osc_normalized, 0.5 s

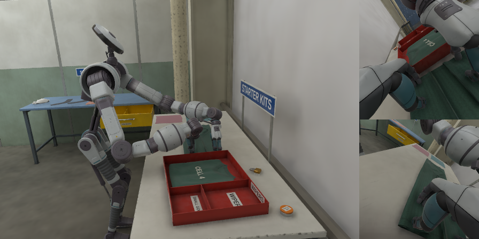R 602 -251 830, -1 2 -100, 6 100 2, 44, tips 21 26 153, 30 90 155, 6 90 154. L 768 -244 829, 0 -2 -100, -5 100 -2, 44, tips 21 -26 153, 30 -90 155, 6 -90 154. Base. Camera 495 -1812 1539, 2 96 -29, 100 -4 -4

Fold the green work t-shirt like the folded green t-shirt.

[-0.001, 0.001, -0.022, 0.000, 0.000, 0.000, 0.26, 0.000, 0.000, 0.000, 0.000, 0.000, 0.000, 0.000, 0.000, 0.000, 0.002, -0.003, -0.025, 0.000, 0.000, 0.000, 0.27, 0.000, 0.000, 0.000, 0.000, 0.000, 0.000, 0.000, 0.000, 0.000, 0.000, 0.000, 0.000]
